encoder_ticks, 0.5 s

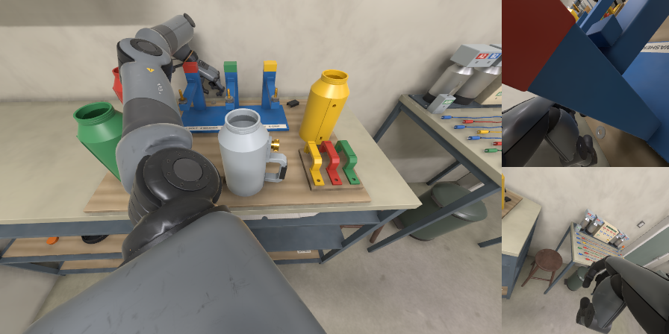R joints 58 68 -7 94 81 -102 6, 587 -345 281, 0 -1 -100, 91 41 0, 7, tips 17 30 107, 25 63 109, 6 44 75, -13 40 66. L joints 62 99 -82 36 154 -83 -101, 400 749 52, 13 13 -98, -72 69 -1, 20, tips 17 -22 108, 26 -72 109, 6 -44 75, -13 -40 67. Torso joints 490. Base. Head 53 50. Camera 97 63 421, 38 52 -76, 80 -60 0
2713,2817,1969,3123,2971,892,2120,7,17,30,107,25,63,109,6,44,75,-13,40,66,2752,3178,1111,2452,3803,1106,900,20,17,-22,108,26,-72,109,6,-44,75,-13,-40,67,490,0,0,2048,2655,2615

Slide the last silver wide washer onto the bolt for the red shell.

2713,2818,1969,3123,2971,892,2120,7,18,29,108,26,64,109,6,44,74,-13,40,66,2738,3167,1114,2434,3812,1103,881,20,17,-22,108,26,-72,109,6,-44,74,-13,-40,67,490,0,0,2048,2655,2615
